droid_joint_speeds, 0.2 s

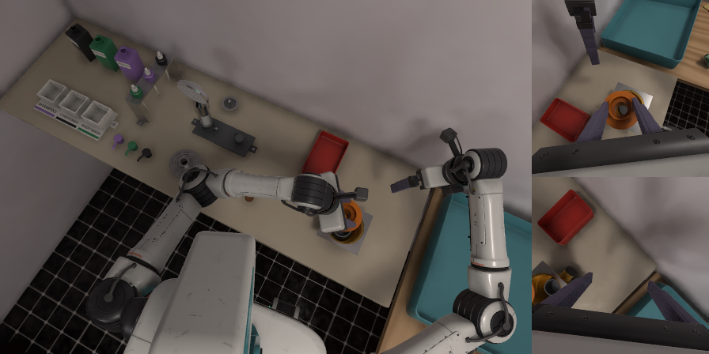R joints 89 46 -68 71 -97 100 -5, 585 -333 137, 15 9 -98, 49 -87 0, 128. L joints 76 -4 -57 95 -117 96 21, 431 -165 162, 23 -46 -86, -90 -44 0, 55. Torso joints 311. Camera 158 -24 992, 33 11 -94, 34 -94 1

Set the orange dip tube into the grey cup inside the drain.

[0.00, 0.00, 0.00, 0.00, 0.00, 0.00, 0.00, 0.00, -0.14, -0.10, -0.18, -0.12, 0.00, -0.21, -0.28, 0.65, 0.000]
